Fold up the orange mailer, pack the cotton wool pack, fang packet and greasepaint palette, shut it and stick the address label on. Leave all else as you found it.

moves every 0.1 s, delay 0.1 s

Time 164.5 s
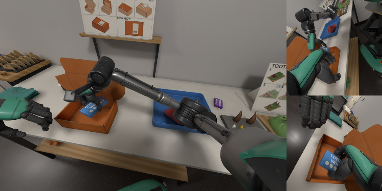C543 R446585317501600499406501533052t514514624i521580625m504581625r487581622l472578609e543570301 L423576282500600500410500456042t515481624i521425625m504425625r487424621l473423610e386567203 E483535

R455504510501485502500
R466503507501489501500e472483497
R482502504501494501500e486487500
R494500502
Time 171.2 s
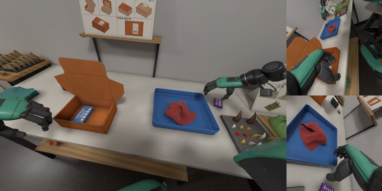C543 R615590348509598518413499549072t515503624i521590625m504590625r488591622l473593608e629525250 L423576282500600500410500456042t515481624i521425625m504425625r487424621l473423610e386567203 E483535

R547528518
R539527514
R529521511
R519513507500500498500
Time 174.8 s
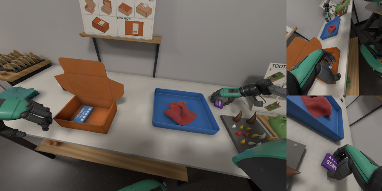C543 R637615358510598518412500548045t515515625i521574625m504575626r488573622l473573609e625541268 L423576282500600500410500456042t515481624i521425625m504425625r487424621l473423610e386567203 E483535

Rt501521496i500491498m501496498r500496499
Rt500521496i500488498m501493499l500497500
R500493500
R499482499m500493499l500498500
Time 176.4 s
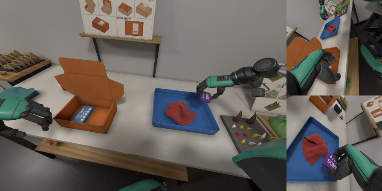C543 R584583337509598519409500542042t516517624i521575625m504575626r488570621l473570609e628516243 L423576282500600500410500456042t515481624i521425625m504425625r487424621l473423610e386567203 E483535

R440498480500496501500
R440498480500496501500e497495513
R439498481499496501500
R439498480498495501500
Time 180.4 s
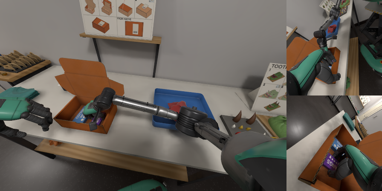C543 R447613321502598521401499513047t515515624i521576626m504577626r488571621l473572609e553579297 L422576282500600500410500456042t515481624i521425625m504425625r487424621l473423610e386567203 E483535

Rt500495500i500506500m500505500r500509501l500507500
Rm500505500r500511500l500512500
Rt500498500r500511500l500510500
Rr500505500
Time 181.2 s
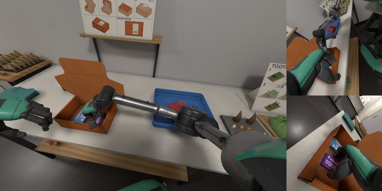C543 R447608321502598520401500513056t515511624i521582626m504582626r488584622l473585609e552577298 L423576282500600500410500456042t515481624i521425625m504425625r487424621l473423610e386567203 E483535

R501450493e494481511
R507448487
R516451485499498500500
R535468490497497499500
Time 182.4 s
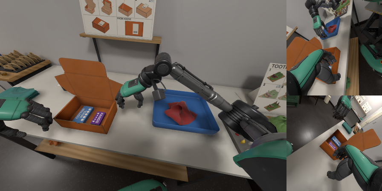C543 R500580316500600509400500498056t515511625i521582626m504582626r488584622l473585609e597566292 L422576282500600500410500456042t515481624i521425625m504425625r487424621l473423610e386567203 E483535

R562496503495495499500
R561496502495495499500
R558497502495495499500
R549497502496496499500
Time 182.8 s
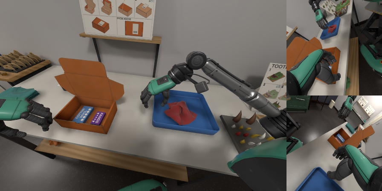C543 R526578317499600503400500490056t515511625i521582626m504582626r488584622l473585609e616555277 L422576282500600500410500456042t515481624i521425625m504425625r487424621l473423610e386567203 E483535

R539497502496497499500
R523499502
R508500501499499500500
hold
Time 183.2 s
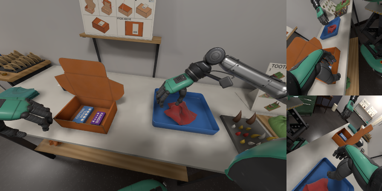C543 R537577317499600500401499487056t515511625i521582626m504582626r488584622l473585609e622547271 L422576282500600500410500456042t515481624i521425625m504425625r487424621l473423610e386567203 E483535

hold
hold
B501504496
B502512489
B504522482
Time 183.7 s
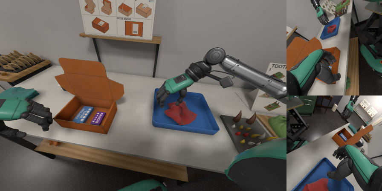C543 R536577317499600500401499487056t515511625i521582626m504582626r488584622l473585609e621547270 L422576282500600500410500456042t515481624i521425625m504425625r487424621l473423610e384567204 E483535

B506530475
B507538468
B509545461
B511552456
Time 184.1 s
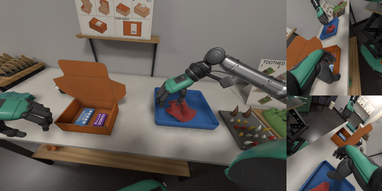C543 R537577317500600500401499487056t515511625i521582626m504582626r488584622l473585609e620547269 L422576282500600500410500456042t515481624i521425625m504425625r487424621l473423610e383567205 E483535

B512558451
B513562447
B515565444
B515568442
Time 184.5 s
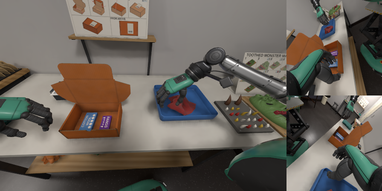C543 R537577317500600500401500487056t515511625i521582626m504582626r488584622l473585609e620547268 L422576283500600500410500456042t515481624i521425625m504425625r487424621l473423610e382567206 E483535

B515569441
B515568442
B515566443
B514564445
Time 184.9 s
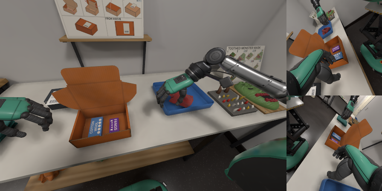C543 R537577317500600500401500487056t515511625i521582626m504582626r488584622l473585609e620547268 L423576282500600500410500456042t515481624i521425625m504425625r487424621l473423610e382567206 E483535

B513560448
B512555453
B510550458
B508543464
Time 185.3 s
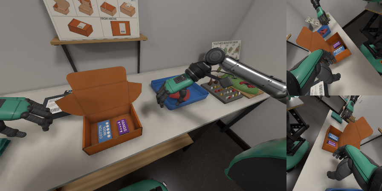C543 R537577317500600500401500487056t515511625i521582626m504582626r488584622l473585609e621547269 L423576282500600500410500456042t515481624i521425625m504425625r487424621l473423610e384567205 E483535

B507535470
B505526477
B503518485
B502509493
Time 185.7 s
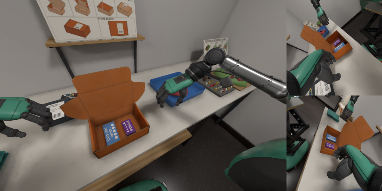C543 R537577317500600500401500487056t515511625i521582626m504582626r488584622l473585609e623547270 L423577282500600500410500456042t515481624i521425625m504425625r487424621l473423610e386567203 E483535

hold
hold
hold
hold
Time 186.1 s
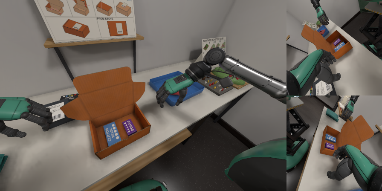C543 R537577317500600500401500487056t515511625i521582626m504582626r488584622l473585609e622547271 L422576282500600500410500456042t515481624i521425625m504425625r487424621l473423610e385567203 E483535

hold
hold
hold
hold
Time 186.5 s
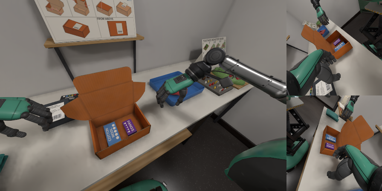C543 R537577317500600500401500487056t515511625i521582626m504582626r488584622l473585609e622547271 L423576282500600500410500456042t515481624i521425625m504425625r487424621l473423610e386567203 E483535

E511500
E534500
E559500
E568500
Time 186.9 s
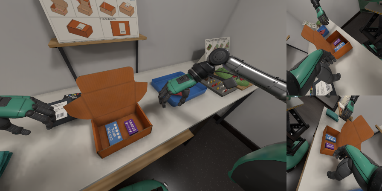C543 R543577315500600500400500494056t515511625i521582626m504582626r488584622l473585609e625547262 L427576288500600500407500462042t515481624i521425625m504425625r487424621l473423610e384567212 E487535

E554500
hold
hold
hold
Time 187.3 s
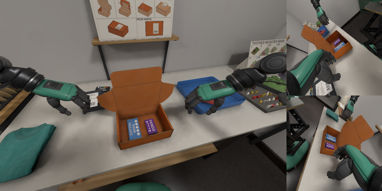C543 R562577304500600500401500516056t515511625i521582626m504582626r488584622l473585609e631547235 L442576303500600500401500483042t515481624i521425625m504425625r487424621l473423610e384567238 E500535

hold
hold
hold
L494500517500489500500t500501500i500499500m500499500r500499500l500499500
L487500535500477500500t500507500i500494500m500494500r500494500l500493500
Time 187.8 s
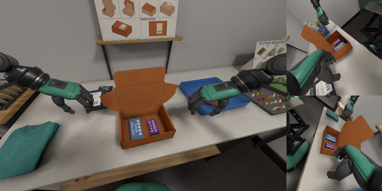C543 R562577304500600500401500517056t515511625i521582626m504582626r488584622l473585609e631547235 L442576307500600500403500478042t515482624i521424625m504425625r487424621l473422610e385567239 E500535

L483500546500471500500t500512500i500488500m500488500r500488500l500488499
L482501549500468500500t500516500i500484500m500484500r500484500l500485497
L481501550501467500500t500513500i500487500m500487500r500487500l500489497
L482501550501467500500i500493500
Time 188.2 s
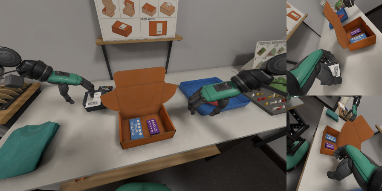C543 R562577304500600500401500517056t515511625i521582626m504582626r488584622l473585609e631547234 L434577327500600499422500437073t515497625i521408625m504409625r487408622l473407607e386566245 E500535

L485502552501468500500
L490505554501470500500
L498509556501473501500
L505513557501476501500
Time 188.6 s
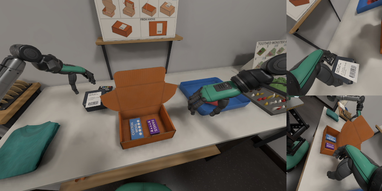C543 R562577304500600500401500517056t515511625i521582626m504582626r488584622l473585609e631547234 L430580350500600499456499410079t515500625i521406625m504406625r487406622l473404607e393567258 E500535

L509515557501477501500
L509516557501477501500
L509518557502477501500
L509522553502478500500
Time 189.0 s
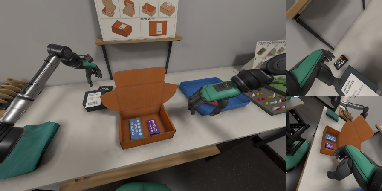C543 R562577304500600500401500517056t515511625i521582626m504582626r488584622l473585609e631547234 L434587374500600498488498401079t515500625i521406625m504406625r487406622l473404607e408567274 E500535

L508530539502486501500
L506537523501494501500
L503536511
L502528505
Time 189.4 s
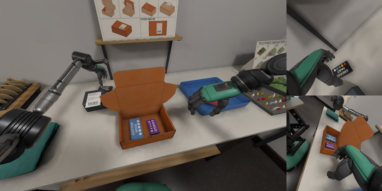C543 R562577304500600500401500517056t515511625i521582626m504582626r488584622l473585609e631547234 L436601386500600499501499400079t515500625i521406625m504406625r487405622l473404607e418567281 E500535

L501515502
L501505500
hold
hold
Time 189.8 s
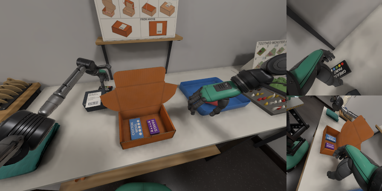C543 R562577304500600500401500517056t515511625i521582626m504582626r488584622l473585609e631547234 L437605386500600499501499400079t515500625i521406625m504406625r487405622l473404607e419568280 E500535

L497514502501500500500t500498500i500503500m500503500r500503500l500503501
L495527503t500496500m500502500
L496530502t501483501i500510501m500505500
L498522501t500499500i500501500m500501500
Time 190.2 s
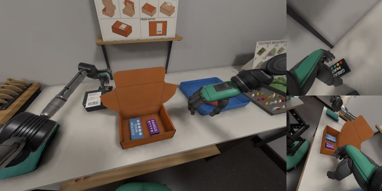C543 R562577304500600500401500517056t515511625i521582626m504582626r488584622l473585609e631547234 L435614387500600500501500400070t515495625i521410625m504409625r487408622l473407608e421571280 E500535

L499513500
hold
L500502499t500505499
Lt500504499
